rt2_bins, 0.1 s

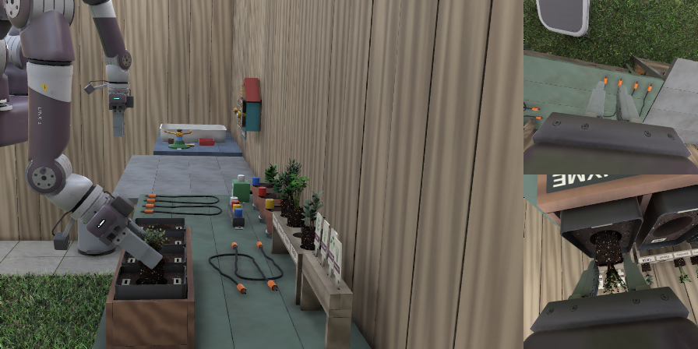R 413 -411 156, 76 2 -65, -3 100 0, 45. L 273 451 263, 0 0 -100, 0 100 0, 24. Base. Camera 454 -1405 495, 15 97 -19, 99 -14 4

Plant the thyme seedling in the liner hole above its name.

0 128 128 121 128 128 128 136 128 128 128 128 128 128 191 128 128 128
